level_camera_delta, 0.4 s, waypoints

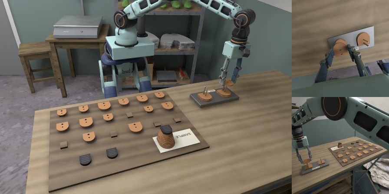R 403 485 879, 1 100 0, -94 1 -34, 53. Base. Camera 1407, 1 56 83, 100 -2 0

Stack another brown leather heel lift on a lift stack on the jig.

R498510502500500501493 B499500500
